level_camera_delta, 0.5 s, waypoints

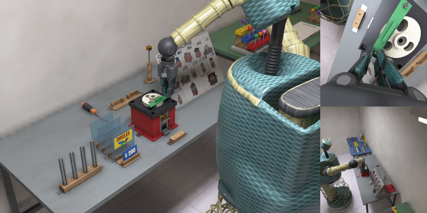R 35 1006 1647, 2 100 2, -86 0 51, 16. Base. Camera 1191, 0 55 83, 100 0 0

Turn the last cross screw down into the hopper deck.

R485501501500380500500
